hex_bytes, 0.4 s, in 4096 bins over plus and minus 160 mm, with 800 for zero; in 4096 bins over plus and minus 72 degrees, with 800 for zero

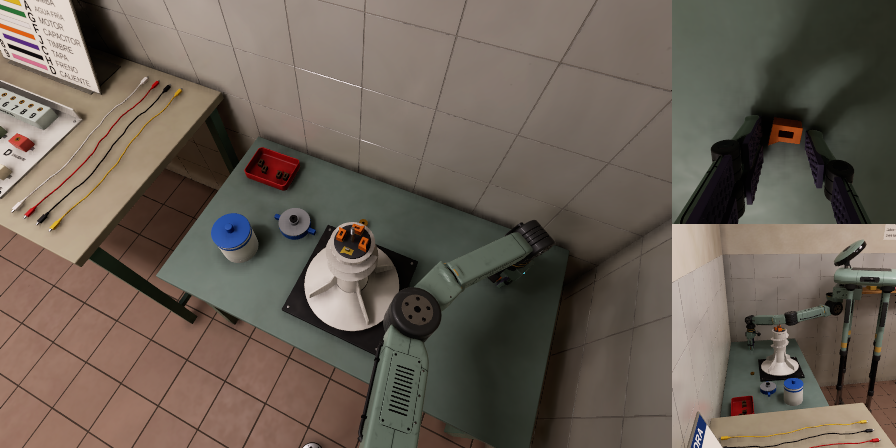R 424 1020 369, 0 100 0, 63 0 -78, 36. Base. Camera 1029, -3 88 47, 100 3 0

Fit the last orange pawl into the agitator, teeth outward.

8017FE8047F2804800DD9800800800
